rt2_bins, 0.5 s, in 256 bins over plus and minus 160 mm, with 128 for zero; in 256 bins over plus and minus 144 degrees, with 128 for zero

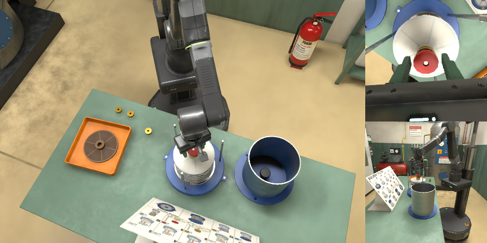R 542 -56 206, 0 0 -100, 26 -97 0, 57. Base. Camera 917 -110 1170, -45 4 -89, 20 98 -6

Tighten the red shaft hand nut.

0 127 128 128 128 128 177 122 128 128 128
